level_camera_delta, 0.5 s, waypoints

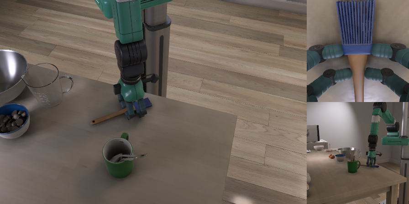R -74 763 584, -6 100 -3, 42 0 -91, 31, tips 18 -24 131, 18 23 130, -18 16 130, -18 -16 131. Camera 763, 0 78 63, 100 0 0

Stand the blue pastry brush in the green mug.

R498435468493537482485t500505498i500491497m500491496r500508496
